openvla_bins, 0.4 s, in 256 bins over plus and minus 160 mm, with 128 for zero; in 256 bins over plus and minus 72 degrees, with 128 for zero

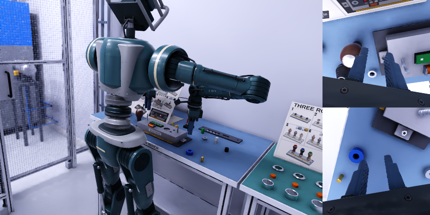R 142 115 1126, -12 95 30, 7 -30 95, 28. L -85 -1 1415, -8 95 30, 45 30 -84, 28. Base. Camera 540, 8 -95 -30

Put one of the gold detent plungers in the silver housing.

148 165 71 130 107 141 65 172 139 122 132 75 111 66 128 128 128
